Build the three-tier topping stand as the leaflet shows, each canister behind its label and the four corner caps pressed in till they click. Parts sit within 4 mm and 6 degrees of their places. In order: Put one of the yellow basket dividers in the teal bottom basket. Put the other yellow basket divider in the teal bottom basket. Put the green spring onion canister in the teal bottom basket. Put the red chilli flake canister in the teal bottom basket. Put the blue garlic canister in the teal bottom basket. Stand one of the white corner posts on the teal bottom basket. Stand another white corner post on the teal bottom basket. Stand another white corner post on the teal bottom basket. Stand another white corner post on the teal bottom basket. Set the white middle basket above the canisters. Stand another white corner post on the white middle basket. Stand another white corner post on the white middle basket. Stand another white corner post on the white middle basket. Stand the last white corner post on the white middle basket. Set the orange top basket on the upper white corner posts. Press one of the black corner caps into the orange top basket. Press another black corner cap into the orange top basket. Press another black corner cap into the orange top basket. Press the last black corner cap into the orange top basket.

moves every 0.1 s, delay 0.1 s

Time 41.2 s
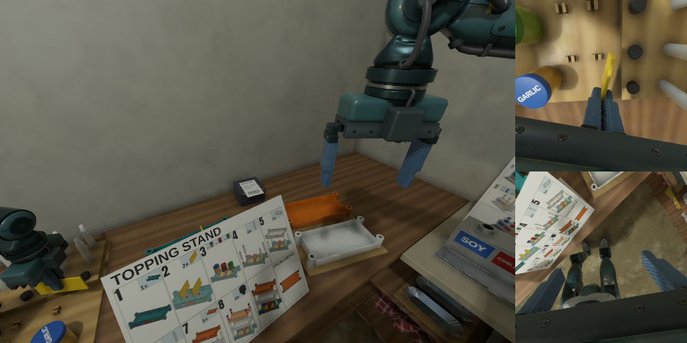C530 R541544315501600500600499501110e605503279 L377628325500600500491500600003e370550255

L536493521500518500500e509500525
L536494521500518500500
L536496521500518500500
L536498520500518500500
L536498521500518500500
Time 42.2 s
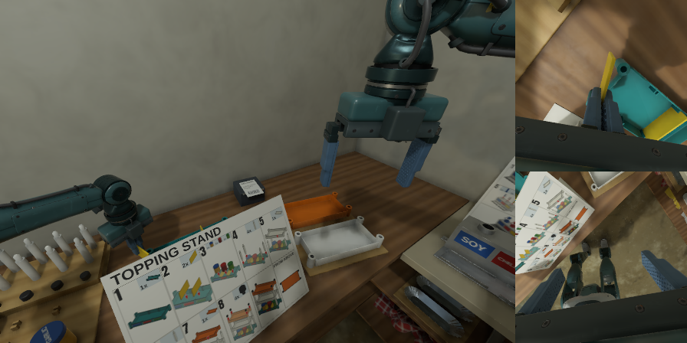C530 R541544315501600500600499501110e605502279 L417625348499600500557500582003e387553284

L536503521500518500500
L535505520500518500500
L530507517500516500500
L523509513501513499500
L514513508501508499500
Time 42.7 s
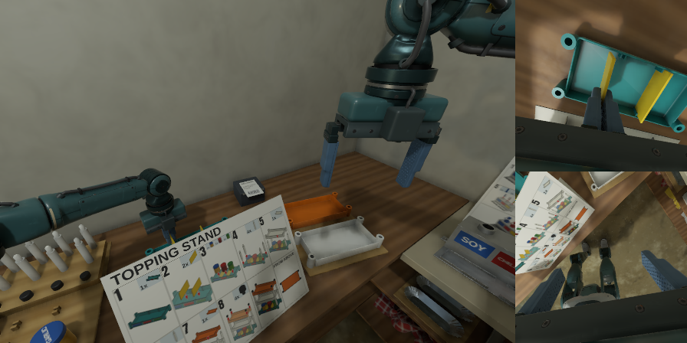C530 R541544315501600500600499501110e605503279 L435628359499600500580501560003e400557295

L507516505
L503512502
L501505501
hold
hold
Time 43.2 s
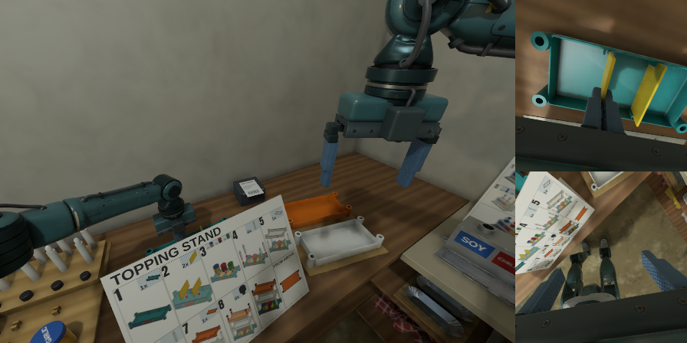C530 R541544315501600500600499501110e605503279 L438633361500600501583500556003e403559297

L499500499501500498500
L498501498503500495500
L497501497504500494500
L498501498504500494500
L498503499505500492500
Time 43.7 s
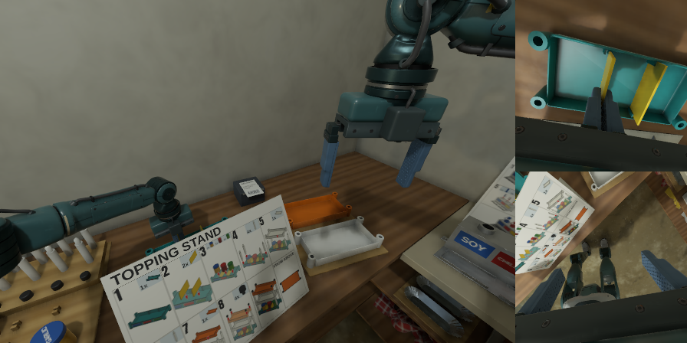C530 R541544315501600500600499501110e605503279 L438634360506600504583493556003e399560294

L498506499506500491500e485503488
L499506499504500493500
L500504500
L501503499
L502503497
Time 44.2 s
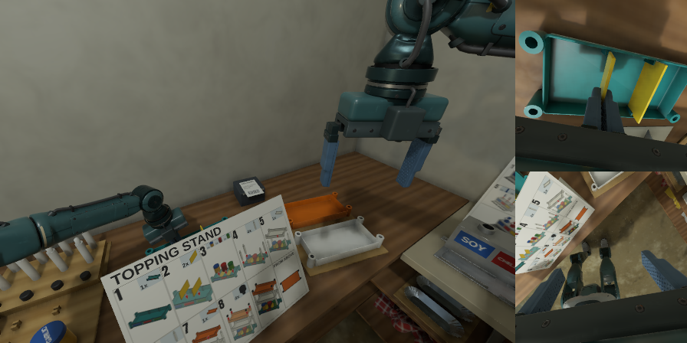C530 R541544315501600500600500501110e605503279 L437636360517598512581479555003e394561289

L500502499
L499503500
L497503499
L496503498499500501500
L499503499497500505500
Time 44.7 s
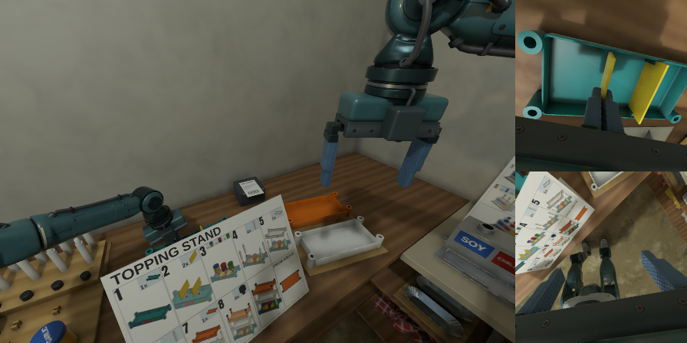C530 R541544315500600500600500501110e605503279 L437637359517598512581479555003e394562289

L501502501494500510500
L502502502493500512500
L503502502494500510500
L502501502496500506500
hold
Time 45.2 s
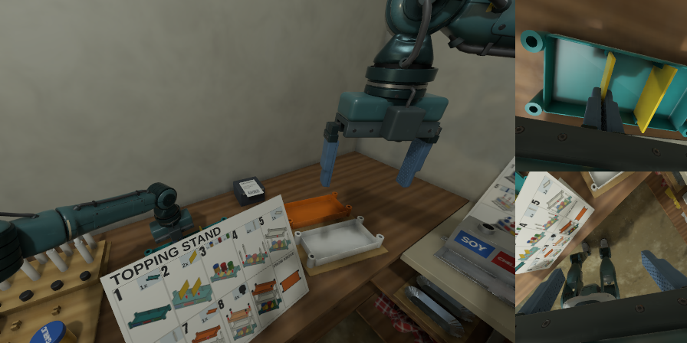C530 R541544315501600500600499501110e605502279 L437638360501600501583498556003e403561296

hold
L501505500
L501510500500500500500
L501512501
L501510501500500501512
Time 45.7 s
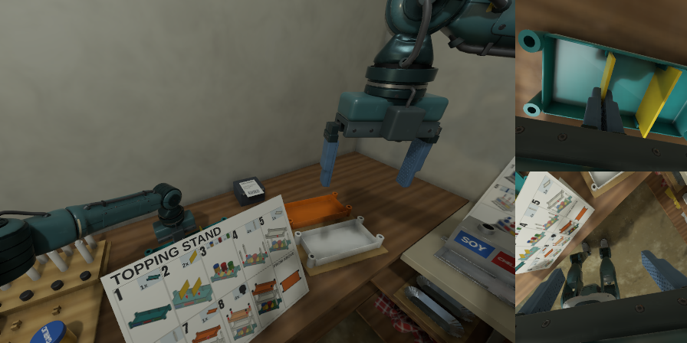C530 R541544315501600500600499501110e605503279 L437641360500600500583500556003e404563296

L501506501
hold
hold
L500498500500500500509
L500487500
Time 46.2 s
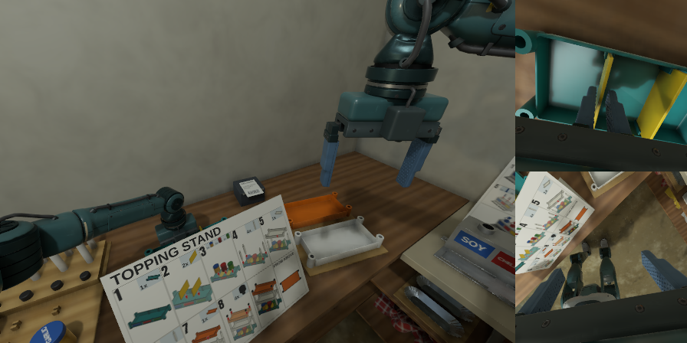C530 R541544315501600500600499501110e605503279 L438643360500600500583500556019e405564297

L498475498500500500540
L489469489501499501540e477480490
L478468478502498502540
L469473470503496502540
L464480464503496503534
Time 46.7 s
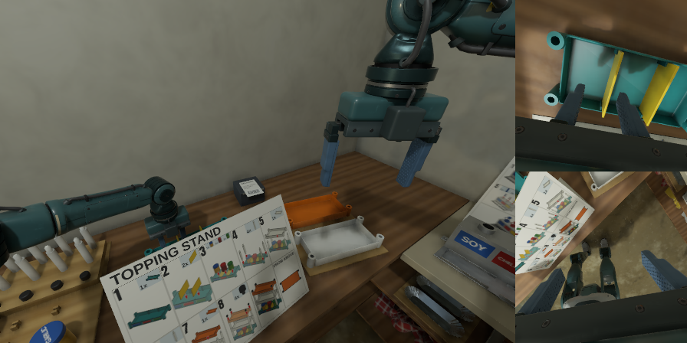C530 R541544315500600500600500501110e605502279 L433630355498600502582500557051e396556292

L462485462503496503500
L462486461503495504500
L461487461503495504500
L461489461503496503500
L461491461504496503500
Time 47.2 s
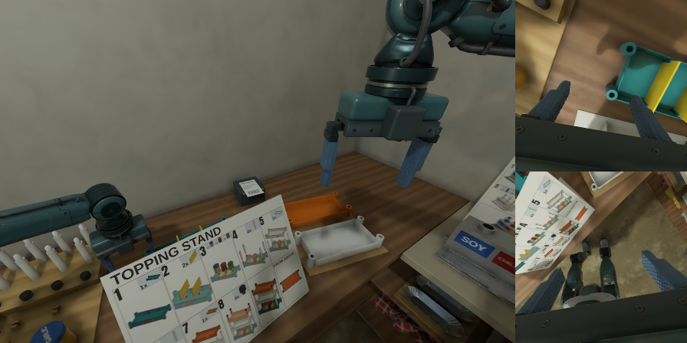C530 R541544315500600500600500501110e605502279 L411620333491599510576501565085e373549264

L461492461504495504500
L461494461503495504500
L461495461503496504500
L461497460503496504500
L461498460503495503500
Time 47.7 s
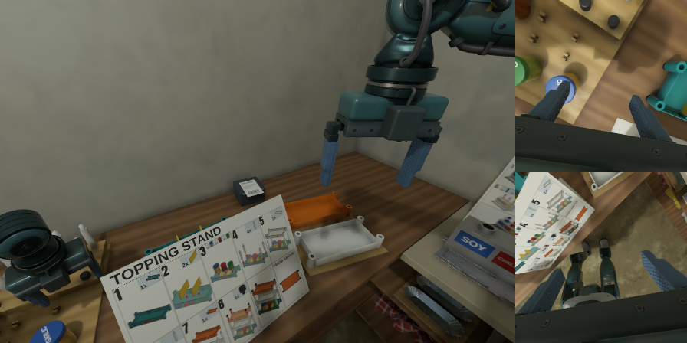C530 R541544315500600500600500501110e605502279 L390617311483597516571501571085e366544234

L461500460503495503500e502491445
L461502461503496504500e507493448
L463505463504496504500e510492452
L468508467503496503500e510491461
L479514479502497502500e506494480
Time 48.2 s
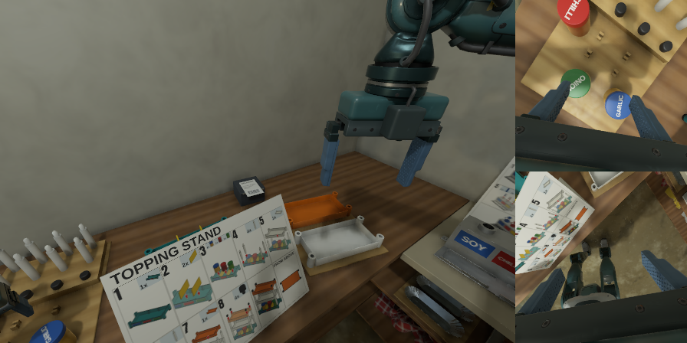C530 R541544315500600500600500501110e605502279 L369618290475594521564501576085e370540207

L490519491e501499497
L497514497
hold
hold
hold
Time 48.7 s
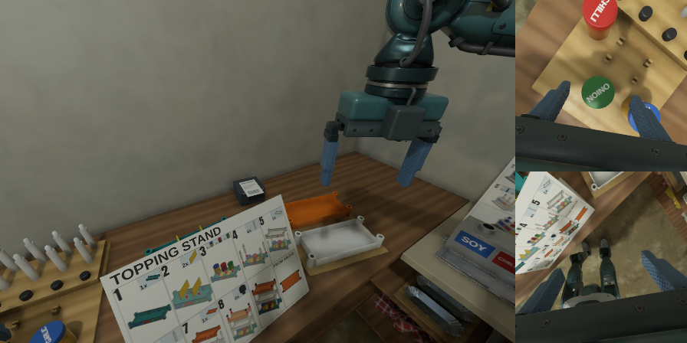C530 R541544315500600500600500501110e605502279 L365624285473594521563501578085e370539207

L499507500
L499516500500500499484
L499521500
L499523500
L500520500
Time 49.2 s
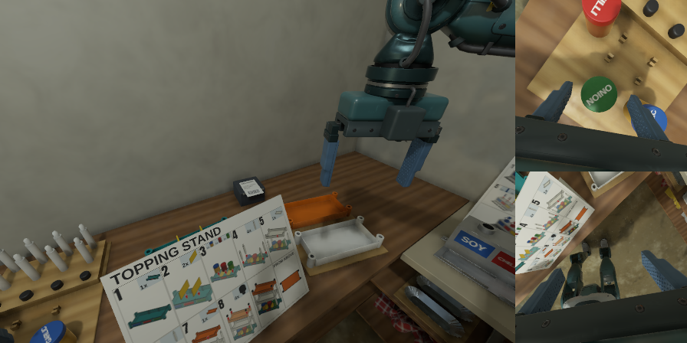C530 R541544315501600500600499501110e605502279 L364631285474594521563500578070e369540211

L500515500
L500508500
hold
hold
L500499499500500500460
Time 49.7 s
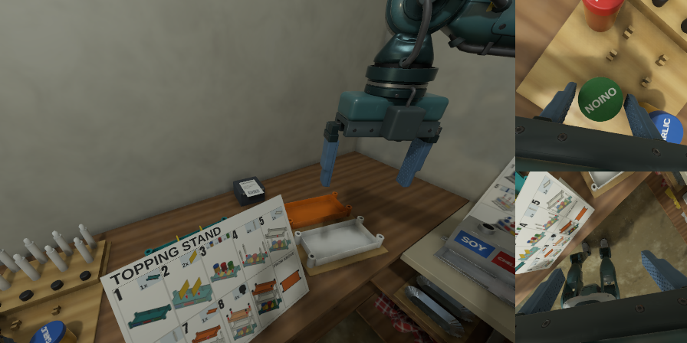C530 R541544315501600500600499501110e605502279 L364636285474594521563500578069e368541214

L500500500500500500460
L500500500500500500460
L500500500500500500460
L500500500500500500490
L500500500500500500490
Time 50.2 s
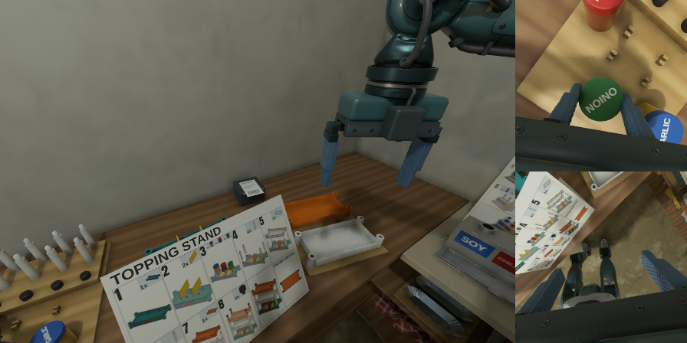C530 R541544315501600500600499501110e605502279 L364636285474594521563500578055e368541214

L500498500500500500490
L500488500
L501475502
L506462508e504500487
L511456516e502504494
L518463527500505500500
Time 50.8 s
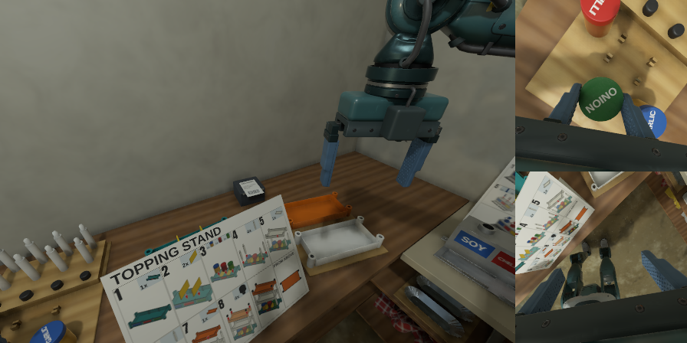C530 R541544315501600500600499501110e605502279 L366624288474594521563500578055e369540209

L524474537500510500500
L529487543500511501500
L531496546500511500500
L532500546500511500500
L532500545501510500500
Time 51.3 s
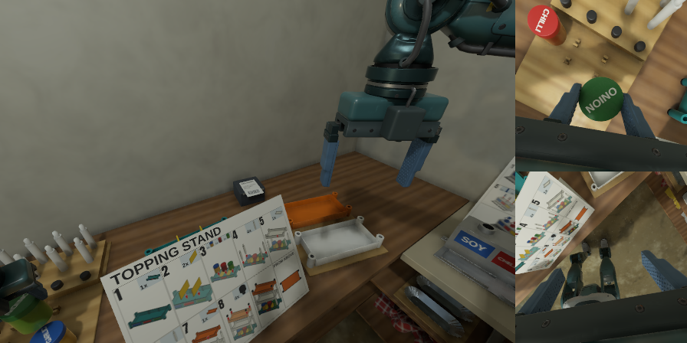C530 R541544315501600500600499501110e605502279 L380614309478594525576500565055e366544231

L534500544501510500500
L536500543500510500500
L537501542500510500500
L538500541501511500500e514502548
L540500539501511500500
